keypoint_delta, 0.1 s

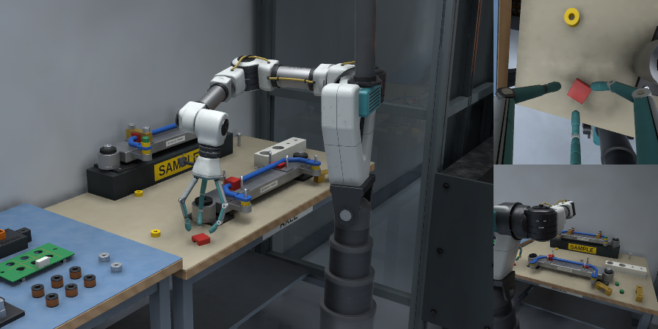R -130 778 1772, -13 99 -10, 80 17 57, 58, tips 0 -36 199, 30 18 199, -30 17 199. Base. Camera 1648, 0 32 95, 100 0 0

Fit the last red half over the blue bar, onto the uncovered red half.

R500502500496500497503502502t500500500i500500500m500500500 B500500500
